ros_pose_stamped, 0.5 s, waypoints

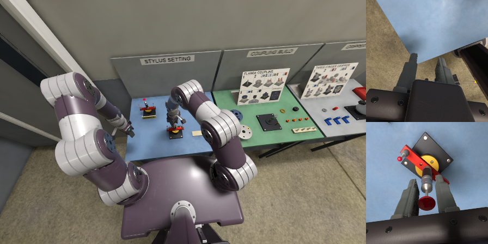R 453 9 1015, 0 -1 -100, -80 60 0, 30. L 372 298 1081, 1 0 -100, -56 -83 0, 34. Base. Camera 10 -5 1794, 50 -5 -86, -11 -99 0
right_pose: {position: {x: 0.4528, y: 0.0086, z: 1.0147}, orientation: {x: 0.446, y: -0.895, z: 0.003, w: 0.001}}
right_gripper: {position: 0.0301}
left_pose: {position: {x: 0.3724, y: 0.2976, z: 1.0809}, orientation: {x: -0.956, y: 0.295, z: -0.003, w: 0.002}}
left_gripper: {position: 0.0338}
base: {forward: 0.0000, left: 0.0000, turn_left: 0.000}

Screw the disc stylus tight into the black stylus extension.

right_pose: {position: {x: 0.4536, y: 0.0088, z: 1.0140}, orientation: {x: 0.848, y: -0.530, z: 0.001, w: 0.006}}
left_pose: {position: {x: 0.3723, y: 0.2976, z: 1.0809}, orientation: {x: -0.956, y: 0.295, z: -0.003, w: 0.002}}
base: {forward: -0.0001, left: 0.0000, turn_left: 0.000}
